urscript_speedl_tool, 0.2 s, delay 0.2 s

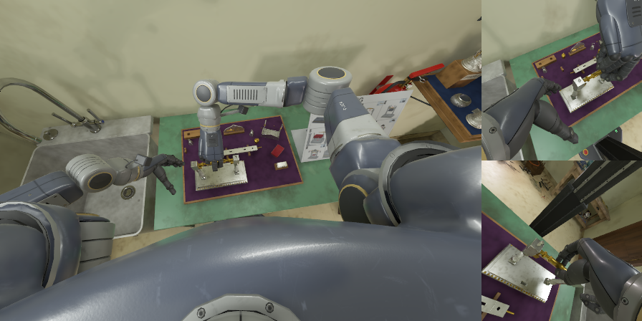R -91 540 226, -18 98 -3, 17 0 -99, 10, tips 15 40 124, 24 65 125, 7 65 125, -10 41 58, -22 41 53. L -223 544 165, 44 85 -27, 1 -30 -95, 96, tips 15 12 123, 21 -106 124, 4 -106 125, -13 -107 122, -28 -104 102. Base. Head -9 67. Camera 751, 0 92 38, 100 0 0

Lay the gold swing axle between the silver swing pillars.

speedl(in_tool([0.002, 0.001, 0.025, 0.00, 0.00, 0.00]), a=5) # right
rq_move(255) # right
set_thumb([0.000, 0.000, 0.000]) # right
set_index([0.000, 0.000, 0.000]) # right
set_middle([0.000, 0.000, 0.000]) # right
set_ring([0.000, 0.000, 0.000]) # right
set_little([0.000, 0.000, 0.000]) # right
speedl(in_tool([0.000, 0.000, 0.000, 0.00, 0.00, 0.00]), a=5) # left
rq_move(0) # left
set_thumb([0.000, 0.000, 0.000]) # left
set_index([0.000, 0.000, 0.000]) # left
set_middle([0.000, 0.000, 0.000]) # left
set_ring([0.000, 0.000, 0.000]) # left
set_little([0.000, 0.000, 0.000]) # left
set_base([0.000, 0.000, 0.00])
set_head([0.00, 0.00])
